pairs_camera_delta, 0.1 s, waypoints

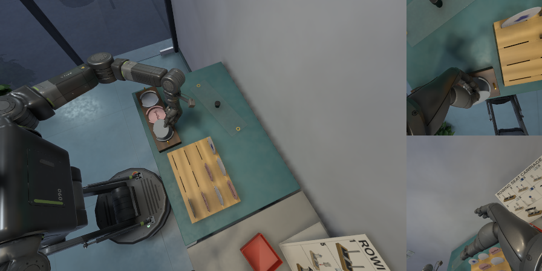R 40 266 337, 4 -86 50, 100 4 -2, 96, tips 15 -12 123, 21 106 124, 4 106 125, -13 107 122, -28 104 102. L -162 -48 821, -55 77 32, -41 8 -91, 0, tips 15 -40 124, 23 -53 125, 6 -52 125, -10 -43 56, -22 -42 51. Base. Camera 840, -1 -38 -92

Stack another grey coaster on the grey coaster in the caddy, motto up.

R: position x=+0 y=+0 z=+0 rotation rx=-0.1 ry=+0.2 rz=+0.0 | L: position x=+0 y=+3 z=+7 rotation rx=+0.1 ry=+0.1 rz=+0.0 grip=+1 thumb thumb_x=+1 thumb_y=-15 thumb_z=-6 index index_x=-2 index_y=+7 index_z=-3 middle middle_x=-1 middle_y=+7 middle_z=-4 ring ring_x=+0 ring_y=+0 ring_z=+0 little little_x=+0 little_y=+0 little_z=+0 | base forward=+1 left=+1 turn_left=+0.0
